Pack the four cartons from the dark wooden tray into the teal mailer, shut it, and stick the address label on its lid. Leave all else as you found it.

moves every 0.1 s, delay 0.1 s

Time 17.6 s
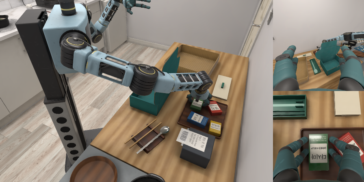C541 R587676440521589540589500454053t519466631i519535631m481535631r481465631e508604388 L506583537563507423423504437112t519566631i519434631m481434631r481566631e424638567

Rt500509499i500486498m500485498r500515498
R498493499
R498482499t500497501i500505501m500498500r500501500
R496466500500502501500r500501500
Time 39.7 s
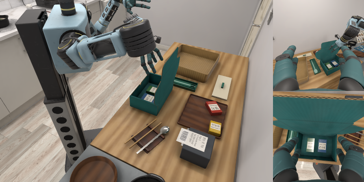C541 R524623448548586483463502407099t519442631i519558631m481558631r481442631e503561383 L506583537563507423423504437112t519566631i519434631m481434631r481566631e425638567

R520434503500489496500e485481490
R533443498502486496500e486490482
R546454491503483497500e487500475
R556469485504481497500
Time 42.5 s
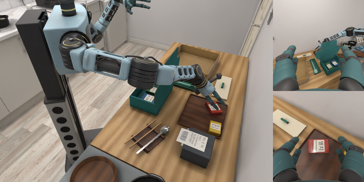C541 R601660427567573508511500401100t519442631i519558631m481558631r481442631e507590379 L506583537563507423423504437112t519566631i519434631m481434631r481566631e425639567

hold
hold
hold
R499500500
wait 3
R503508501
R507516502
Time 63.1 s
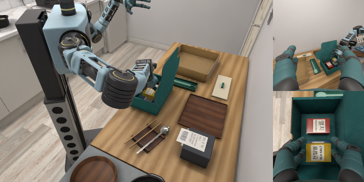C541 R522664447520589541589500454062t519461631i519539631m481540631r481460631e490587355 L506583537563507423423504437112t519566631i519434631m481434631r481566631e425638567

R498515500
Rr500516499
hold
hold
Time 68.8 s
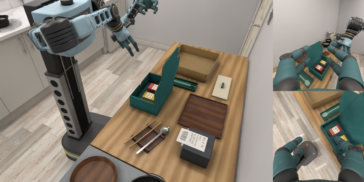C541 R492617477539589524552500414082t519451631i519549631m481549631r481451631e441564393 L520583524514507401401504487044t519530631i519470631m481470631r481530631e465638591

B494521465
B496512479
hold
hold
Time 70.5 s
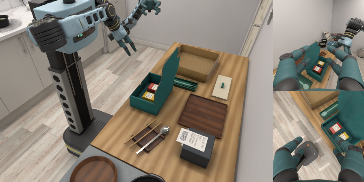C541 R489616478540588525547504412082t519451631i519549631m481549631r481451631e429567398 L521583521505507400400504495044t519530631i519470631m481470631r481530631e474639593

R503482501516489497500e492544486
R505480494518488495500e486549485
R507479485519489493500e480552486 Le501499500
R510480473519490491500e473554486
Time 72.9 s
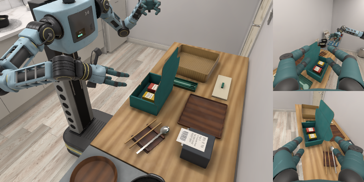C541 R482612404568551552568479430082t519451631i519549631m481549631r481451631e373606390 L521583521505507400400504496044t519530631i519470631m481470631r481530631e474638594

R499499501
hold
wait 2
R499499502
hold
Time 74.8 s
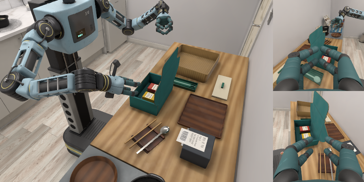C541 R500623401568552552568480430027t519479632i519522632m481522631r481479631e388613390 L543608506500529404401513504000t519510628i519495626m481493627r481506627e485634589

R533522495t500506498i500494498m500493498r500506498 L537544474513502495500i500487505
R531521495500501500500t500501500i500498500m500497500r500502500 L536543475513502495500
R527519496t500503500i500495499m500496499r500505499 L534541475512502495500
R523516496t500505499i500491498m500493498r500508498 L532538477511502495500
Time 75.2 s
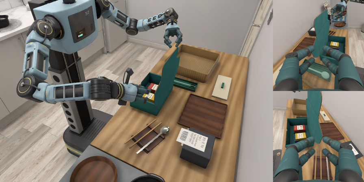C541 R511630399568552552569480430020t519483631i519518631m481518630r481483631e401618392 L556623497498542409402517510020t519518631i519482631m481482631r481518631e493630581

R517512498t500499500i500501500m500501500r500499500 L526531481509502496500
R512508498m500502501r500497501 L520523486507501497500
R506504499 L511514493
Rr500497501 L504506497
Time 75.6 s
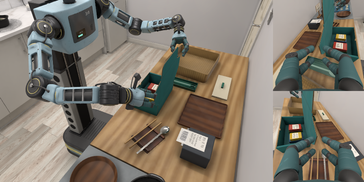C541 R517635398568552552568480430018t519483631i519517630m481517630r481484630e408620394 L565634491497551414403519514020t519518631i519482631m481482631r481518631e499626572

hold
hold
R499499501
hold
L500499501
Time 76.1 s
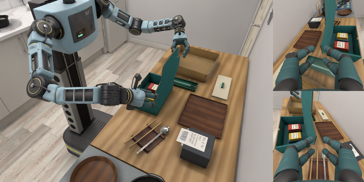C541 R518635398568552551568480430021t519482631i519519631m481518631r481482631e408620394 L565635491498552415403520514020t519518631i519482631m481482631r481518631e499625571

L500499501
hold
hold
R502504507 L496504494500500499500e498505493
R506510513 L492510487
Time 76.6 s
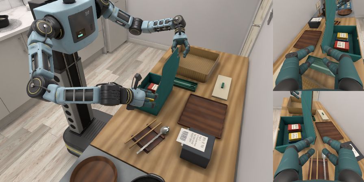C541 R518635398568552551568480430021t519482631i519519631m481518631r481482631e408620394 L566635491498552415403520514020t519518631i519482631m481482631r481518631e500625571

R510516521 L488516480
R511518523499499499500 L486518478500500499500
R510516522 L487516479499500499500
R508513518 L489513483
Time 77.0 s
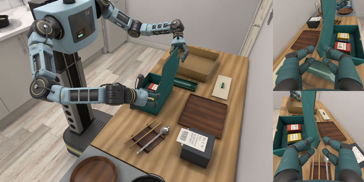C541 R521640404568552552568479430021t519482631i519519631m481518631r481482631e410622396 L562640484499552415403521514020t519518631i519482631m481482631r481518631e498628568

R505507512500500499500 L493508490
hold
hold
hold
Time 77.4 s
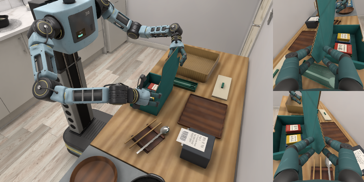C541 R523643408569551552568478430021t519482631i519519631m481518631r481482631e411624398 L560643481499552414403521514020t519518631i519482631m481482631r481518631e496630567

hold
Rt500504500i500496500m500495500r500505500 Lt500496500i500505500m500504500r500496500
hold
Rt500504500m500495500r500505500 Lt500496500i500505500m500505500r500495500
Rt500504500i500496500m500495500r500505500 Lt500496500i500505500m500505500r500495500
Rt500504500i500496500m500495500r500505500 Lt500496500i500505500m500504500r500496500
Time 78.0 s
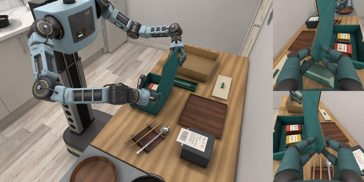C541 R523643408569551552568478430014t519485631i519515631m481514631r481486631e411624398 L560643481499552414403521514012t519515631i519486631m481485631r481515631e496630567

Rt500504500m500495500r500505500 Lt500496500i500505500m500505500r500496500
Rt500504500i500496500m500495500r500505500 Lt500495500i500505500m500505500r500495500
Rt500504500i500496500m500495500r500505500 Lt500496500i500501500
Rt500504501m500499500r500500499 Lt500495500m500505500r500495500
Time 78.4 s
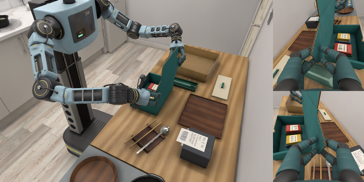C541 R523643408569551552568478430006t519490631i519512631m481509631r481490631e411624398 L560643481499552414403521514003t519510631i519491631m481490631r481510631e496630567

Rt500499500i500496500m500500499r500499499 Lt500498499i500506497m500504498r500496498
Rt500502499i500497499m500494498r500506498 Lt500494496i500515493m500512494r500489494
Rt500507496i500490495m500486494r500514495 Lt500490494i500521489m500519490r500483491
Rt500513494i500484492m500480490r500520491 Lt500489494i500520489m500518490r500482490
Ri500483491m500480489r500520489 Li500519490
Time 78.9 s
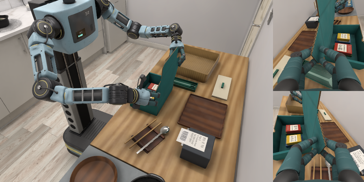C541 R523643408569551552568479430001t519492631i519509631m481508631r481492631e411624398 L560643481499552414403521514000t519507630i519492631m481493631r481508630e496630567

R498499502500502500500t500512494m500480489r500520490 L498499501500497500500
R495499503501506502500r500519490 L495499502501494502500r500483491
R492499506503511504500t500511495 L491499503501489505500
R489499509505516506500 L486499504502484507500
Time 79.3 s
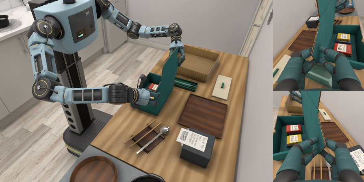C541 R523643408569552550567479429000t519493630i519508630m481507631r481493631e410624397 L560643481501552415403520512000t519507630i519493631m481493630r481507630e496631568

R487499511507520506500 L483499504501481509500
R486500514508522506500 L480499502500479510500
R486501516509522504500 L479500501498478509500e478517514
R487502519509523501500 L477502499495477508500e474520511
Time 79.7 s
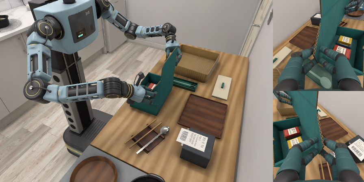C541 R519643411575554539552488415000t519493630i519507630m481507631r481494631e402624395 L556643482513554417401511492000t518508630i519494630m481492630r481507630e491635574

R488504521510522498500 L476504497492477506500e469522509
R488505523510522495500 L476505496490478505500i500516492e465523506
R490507523510521492500e479526519 L476506494488479503500
R491508523510520489500 L477508493486480501500
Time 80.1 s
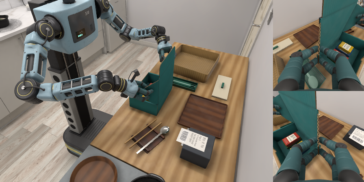C541 R515644416583550523528498404000t519493630i519507629m481507631r481493631e394625395 L549644482531550419406502466000t518508630i519494630m481493630r481507630e481641578

R493509522509519486500t500511494i500486493m500482491r500520489 L478509493484481499500
R494510522508518484500 L480510492482483498500
R495511521507516482500e482555575 L481511493482485495500
R495513519505514481500e483554594 L482513493482487493500m500515493
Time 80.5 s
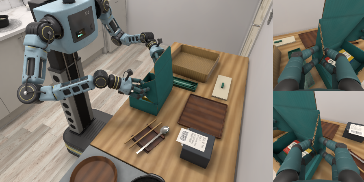C541 R513646423593536508507506400000t519493631i519506629m481506630r481492631e387638407 L542646480549536420416495446000t518508630i519495630m481494629r481507630e466650577

R494515514501511481500e483542592 L484515496484490490500
R492517510497507481500i500487494m500484493r500522488e484523568 L486516499486495486500e467504502
R491518507493503481500e484508538 L488517502488498484500e485498514
R492519505491501482500 L490518503490500482500i500514493m500513494r500481490e502494523
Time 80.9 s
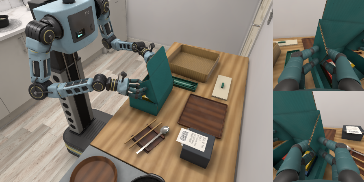C541 R511649428599516497495509401000t519492631i519506629m481505630r481492632e381652434 L537650479561516422422492437000t519509631i519495630m481494629r481508631e450654574

R493518504491500483500 L492517503491500484500
R494515503493500486500 L494515503493500486500
R496511502495500490500 L496511502495500490500
Ri500489495m500485493r500523487
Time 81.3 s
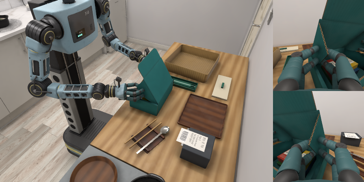C541 R508654429600496495495500400000t519492631i519506629m481506630r481492632e377652437 L534654480563496422422499437000t519509631i519495629m481494629r481508631e451652581

R499503501
hold
hold
L498501500t500490495i500510496m500510496r500485492
L497501500t500497499i500503499m500503499r500495498
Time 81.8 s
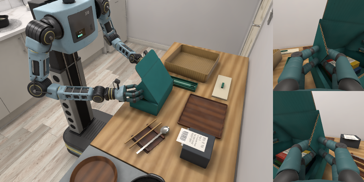C541 R508655430599491495495498400000t519492631i519506629m481506630r481492632e377652437 L534656480562491422422502437000t519509631i519495629m481494629r481508631e453651583

Lt500501500i500499500m500499500r500501500
L496501501t500503500i500497500m500497500r500503500
L488501505t500505500i500495500m500495500r500505500
Rt500513493i500490496m500485494r500523486 L477502510t500517499i500480500m500481501r500518499
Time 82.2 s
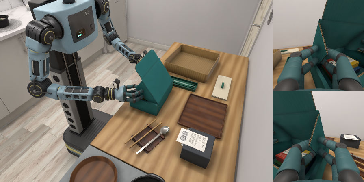C541 R508655430599491495495498400000t519492631i519506629m481506630r481492632e377652437 L533656480562491422422502437003t519511631i519492630m481491629r481511631e452651583

L467500513502501500500t500521500i500471500m500471501r500523500
L462495513503503500500i500474500m500470499r500518500
L464484505506507499500i500487500m500487500
L468473494510511499500i500498500m500499500
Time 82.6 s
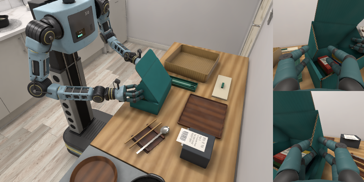C541 R508656430599491495495498400000t519492631i519506629m481506631r481493631e377652437 L523655484561493421421503439049t519532631i519466631m481464630r481530631e445650588

L470462485513514498500r500502500e492499501
L470456481515516498500
L468452479516518498500
L468451479517518498500m500504500
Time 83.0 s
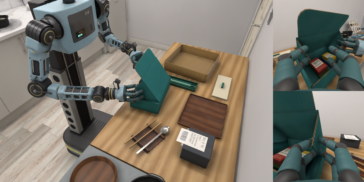C541 R508655430599491495495498400000t519492630i519506629m481506631r481493631e377652437 L513644480548505412413512453051t519533631i519466631m481464631r481533631e441649589

L470451478517518499500
L473453477517518499500m500502500
L478454474518518499500e570500464
L484454472518518498500e581492454
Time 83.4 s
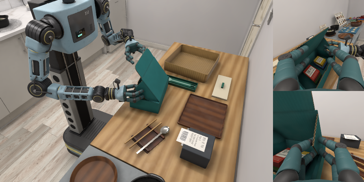C541 R508655430599491495495498400000t519492630i519506629m481507631r481493631e377652437 L502628472530522407405520475050t519533631i519467631m481467631r481533631e449652582

L491455468519517498500e585481443
L497456465519517498500e581470434
L503457461519516498500m500499500e575458429
L508459459519516498500e564448430
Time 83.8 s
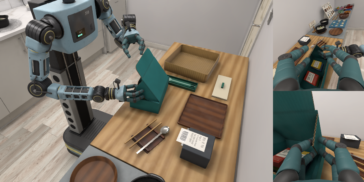C541 R508656430600492495495498400000t519492630i519506629m481507631r481493631e377652437 L499614461513542410403525498050t519533631i519467631m481469631r481533631e475648565

L512467458519516497500e551444436
Ri500491496r500523486 L516478457519516497500e537444445
L520498457518517497500e524451454
L524514457517516497500e514458462
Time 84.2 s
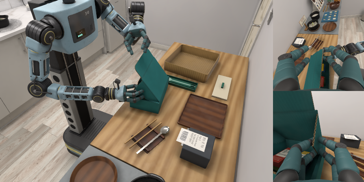C541 R508656430600491495495498400000t519492630i519506629m481507631r481493631e377652437 L503605447498561421406526522050t519533631i519467631m481468631r481533631e494630543

L524526463514515497500e507468470
L519528470511512497500
L508525484
L498521495503503499500
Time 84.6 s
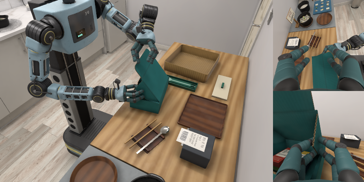C541 R508656430600491495495498400000t519492630i519506629m481507631r481493631e377652437 L510613435487573433412523542050t519533631i519467631m481467631r481533631e498618531

L491518503
L488516506
L488517507
L489517506500500500500
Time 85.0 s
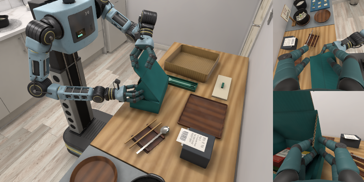C541 R508656430600491495495498400000t519492630i519506629m481507631r481493631e377652437 L508618435487574435413523544050t519533631i519467631m481467631r481531631e497620532

L490520505
L492523504r500505500e493516508
L495528503r500508501e492516508
L499531502r500510501e491516508
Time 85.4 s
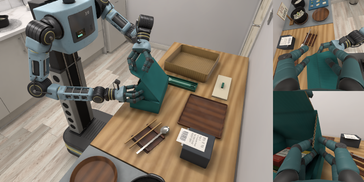C541 R508656430599491495495498400000t518492630i519506629m481507631r481493631e377652437 L505624437486574435413523544050t519533631i519467631m481467631r481527630e496624535

L504532500500500499500r500511502
Ri500492497 L508532498r500510502
L511528495499500498500r500510502
L513523494498500497500r500507501
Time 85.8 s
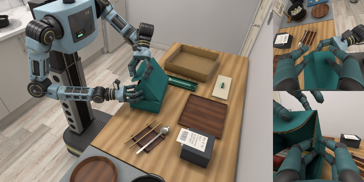C541 R508656430599491495495498400000t518492630i519506629m481507631r481493631e377652437 L506634436486575435413523544050t519533631i519467631m481467631r481535631e493628537

L510515496
L506508498499500497500r500501500
L502504500r500498500
Lr500497500
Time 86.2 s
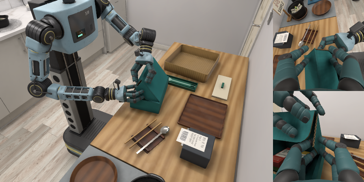C541 R508656429599491495495498400000t518492630i519506630m481507631r481493631e377652437 L509639435488574434414526544050t519533631i519467631m481467631r481540631e493629537

Lr500495500
Lr500494500
Lt500495500i500505500m500505500r500501500
L501502500
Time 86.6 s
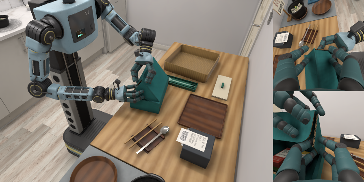C541 R508656429599491495495498400000t518492630i519506630m481507631r481493631e377652437 L509639435489574434414526544050t519533631i519467631m481468631r481538631e493629537

L500502499t500495500
L500502499t500496500i500505500m500504500
Lm500504500r500494500
Lt500496499i500507499m500508499r500489500
